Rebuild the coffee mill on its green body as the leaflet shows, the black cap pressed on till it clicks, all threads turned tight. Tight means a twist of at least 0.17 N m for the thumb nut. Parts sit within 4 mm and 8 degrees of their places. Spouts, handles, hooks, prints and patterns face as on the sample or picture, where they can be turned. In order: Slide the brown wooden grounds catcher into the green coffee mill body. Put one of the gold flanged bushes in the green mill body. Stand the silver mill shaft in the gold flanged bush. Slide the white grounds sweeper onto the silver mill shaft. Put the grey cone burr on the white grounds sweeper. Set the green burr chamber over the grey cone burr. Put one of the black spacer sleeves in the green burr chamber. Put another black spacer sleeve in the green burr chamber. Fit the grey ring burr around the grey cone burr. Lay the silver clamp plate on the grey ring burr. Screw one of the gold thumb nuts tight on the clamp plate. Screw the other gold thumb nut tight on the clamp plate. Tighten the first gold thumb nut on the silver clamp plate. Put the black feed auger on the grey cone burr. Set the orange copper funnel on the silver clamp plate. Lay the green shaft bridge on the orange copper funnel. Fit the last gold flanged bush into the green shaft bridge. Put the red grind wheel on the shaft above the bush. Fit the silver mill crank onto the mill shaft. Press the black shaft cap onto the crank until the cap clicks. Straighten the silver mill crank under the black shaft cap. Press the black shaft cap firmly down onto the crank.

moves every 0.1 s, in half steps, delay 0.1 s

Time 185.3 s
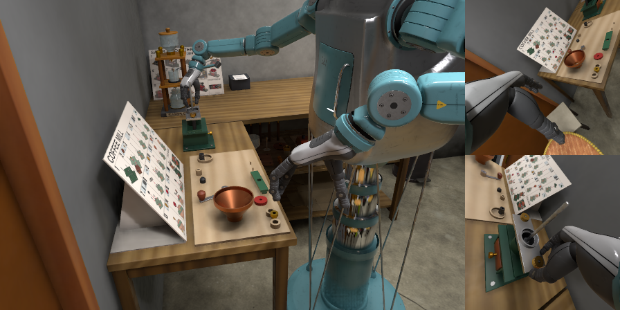C527 R449608585500600500437500423024t515520625i515574625m506544574e529551587 L531587375500600500594500466096t515512623i521394624m504394625e622532345

R500480500
hold
R500500500
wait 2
Ri500501501m500500501
Rt500493501i501509502m499501509
Rt500481501i501520501m498514534
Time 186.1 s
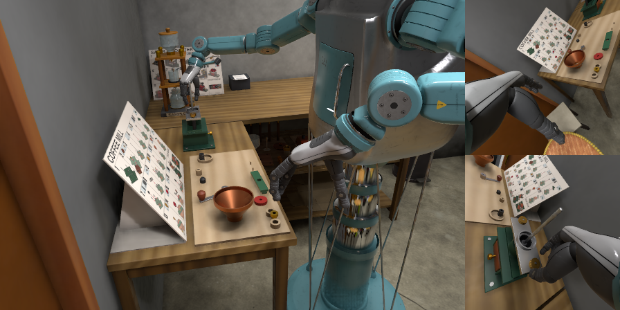C527 R449605585500600500437500423024t515520625i515574625m506544574e529550588 L531587375500600500594500466096t515512623i521394624m504394625e622532345

Rt500473499i506526499m498537547
Rt501475498i504521498m500557540
Rt500484497i506514498m502545519
Ri504506498m502531503
hold
